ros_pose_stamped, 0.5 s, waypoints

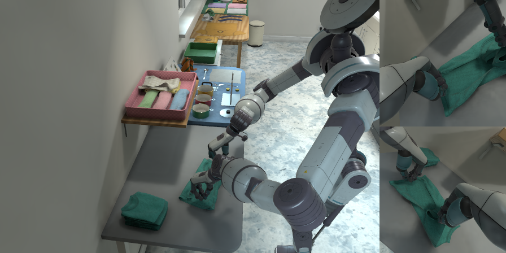R 511 23 836, -8 1 -100, 98 19 -7, 0, tips 20 47 154, 30 63 155, 5 61 155. L 567 222 793, -8 3 -100, -96 28 8, 0, tips 20 -52 152, 31 -65 155, 6 -64 154. Base. Camera 456 1285 1892, 13 -82 -56, -99 -15 -1
right_pose: {position: {x: 0.5113, y: 0.0228, z: 0.8360}, orientation: {x: -0.637, y: -0.770, z: 0.020, w: 0.034}}
right_gripper: {position: 0.0000}
right_thumb: {thumb_x: 0.0204, thumb_y: 0.0467, thumb_z: 0.1542}
right_index: {index_x: 0.0297, index_y: 0.0629, index_z: 0.1550}
right_middle: {middle_x: 0.0053, middle_y: 0.0605, middle_z: 0.1548}
left_pose: {position: {x: 0.5670, y: 0.2217, z: 0.7929}, orientation: {x: 0.597, y: -0.801, z: -0.035, w: 0.021}}
left_gripper: {position: 0.0000}
left_thumb: {thumb_x: 0.0198, thumb_y: -0.0516, thumb_z: 0.1523}
left_index: {index_x: 0.0307, index_y: -0.0650, index_z: 0.1548}
left_middle: {middle_x: 0.0059, middle_y: -0.0637, middle_z: 0.1544}
base: {forward: 0.0000, left: 0.0000, turn_left: 0.000}

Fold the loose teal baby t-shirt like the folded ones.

right_pose: {position: {x: 0.5374, y: 0.0141, z: 0.8213}, orientation: {x: -0.627, y: -0.778, z: 0.023, w: 0.040}}
right_thumb: {thumb_x: 0.0250, thumb_y: 0.0822, thumb_z: 0.1393}
right_index: {index_x: 0.0284, index_y: 0.0393, index_z: 0.1444}
right_middle: {middle_x: 0.0068, middle_y: 0.0500, middle_z: 0.1492}
left_pose: {position: {x: 0.5757, y: 0.2192, z: 0.7873}, orientation: {x: 0.596, y: -0.801, z: -0.047, w: 0.031}}
left_thumb: {thumb_x: 0.0208, thumb_y: -0.0545, thumb_z: 0.1522}
left_index: {index_x: 0.0310, index_y: -0.0635, index_z: 0.1543}
left_middle: {middle_x: 0.0062, middle_y: -0.0638, middle_z: 0.1541}
base: {forward: 0.0001, left: 0.0000, turn_left: 0.000}
